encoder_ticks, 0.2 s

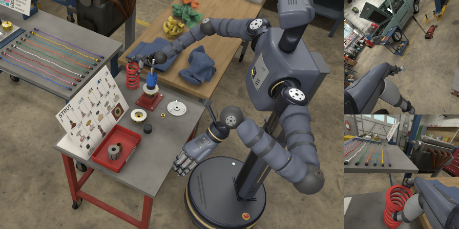R joints 49 49 -84 62 9 -41 134, 635 -483 133, 43 8 -90, 45 -88 14, 67, tips 16 8 125, 23 93 126, 7 86 125, -10 44 57, -22 41 51. L joints 94 84 -70 117 70 -91 55, 469 430 552, 0 0 -100, -91 -42 0, 96, tips 15 12 123, 21 -106 124, 4 -106 125, -13 -107 122, -28 -104 102. Torso joints 860. Base. Camera 694 1038 1512, -14 -64 -76, -99 8 11
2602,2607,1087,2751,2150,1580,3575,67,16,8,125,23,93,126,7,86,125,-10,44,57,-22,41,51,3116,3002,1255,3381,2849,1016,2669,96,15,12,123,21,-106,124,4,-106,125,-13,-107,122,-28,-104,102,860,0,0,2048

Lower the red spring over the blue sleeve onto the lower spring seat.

2605,2612,1088,2758,2158,1581,3570,52,17,38,121,22,78,126,6,76,123,-10,44,56,-21,41,52,3115,3002,1255,3381,2849,1016,2669,96,15,12,123,21,-106,124,4,-106,125,-13,-107,122,-28,-104,102,860,0,0,2048
